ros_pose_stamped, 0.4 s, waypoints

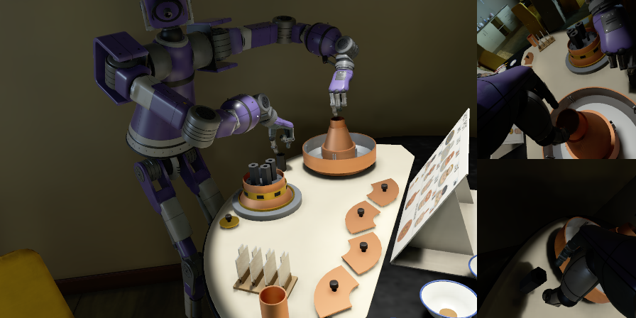R 256 252 102, 0 0 -100, 11 99 0, 27, tips 14 18 124, 15 75 126, 6 43 74, -10 40 66. L 397 405 214, 0 0 -100, -34 94 0, 23, tips 15 -21 124, 15 -73 126, 6 -44 74, -10 -40 66. Base. Camera 1248 -812 712, -70 60 -40, 69 71 -14
right_pose: {position: {x: 0.2563, y: 0.2525, z: 0.1019}, orientation: {x: 0.053, y: 0.999, z: 0.000, w: 0.001}}
right_gripper: {position: 0.0267}
right_thumb: {thumb_x: 0.0144, thumb_y: 0.0176, thumb_z: 0.1242}
right_index: {index_x: 0.0148, index_y: 0.0755, index_z: 0.1256}
right_middle: {middle_x: 0.0058, middle_y: 0.0431, middle_z: 0.0744}
right_ring: {ring_x: -0.0100, ring_y: 0.0400, ring_z: 0.0658}
left_pose: {position: {x: 0.3969, y: 0.4046, z: 0.2141}, orientation: {x: 0.170, y: -0.985, z: 0.001, w: 0.000}}
left_gripper: {position: 0.0225}
left_thumb: {thumb_x: 0.0145, thumb_y: -0.0206, thumb_z: 0.1244}
left_index: {index_x: 0.0147, index_y: -0.0726, index_z: 0.1257}
left_middle: {middle_x: 0.0062, middle_y: -0.0437, middle_z: 0.0743}
left_ring: {ring_x: -0.0098, ring_y: -0.0402, ring_z: 0.0655}
base: {forward: 0.0000, left: 0.0000, turn_left: 0.000}

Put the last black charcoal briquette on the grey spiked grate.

right_pose: {position: {x: 0.2407, y: 0.2570, z: 0.0998}, orientation: {x: 0.052, y: 0.999, z: 0.001, w: 0.002}}
right_thumb: {thumb_x: 0.0145, thumb_y: 0.0173, thumb_z: 0.1242}
right_index: {index_x: 0.0147, index_y: 0.0754, index_z: 0.1256}
right_middle: {middle_x: 0.0057, middle_y: 0.0431, middle_z: 0.0746}
right_ring: {ring_x: -0.0100, ring_y: 0.0403, ring_z: 0.0655}
left_pose: {position: {x: 0.3966, y: 0.4041, z: 0.2137}, orientation: {x: 0.170, y: -0.985, z: 0.001, w: 0.001}}
left_gripper: {position: 0.0220}
left_thumb: {thumb_x: 0.0147, thumb_y: -0.0202, thumb_z: 0.1244}
left_index: {index_x: 0.0146, index_y: -0.0722, index_z: 0.1256}
left_middle: {middle_x: 0.0061, middle_y: -0.0434, middle_z: 0.0741}
left_ring: {ring_x: -0.0098, ring_y: -0.0402, ring_z: 0.0656}
